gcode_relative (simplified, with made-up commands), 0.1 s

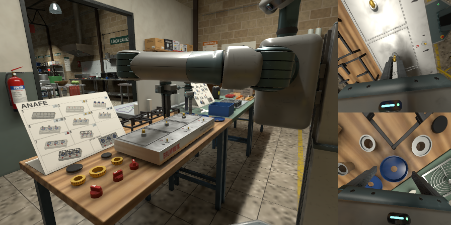R 720 -480 39, 0 0 -100, 67 -74 0, 128. L 581 21 135, 0 0 -100, -97 23 0, 13. Base. Camera 8 813 375, 56 -80 -23, -82 -57 -3

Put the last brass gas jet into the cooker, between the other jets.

T2 G91 G1 X0.0 Y0.0 Z0.0 A0.0 B0.0 C0.0 S0.0
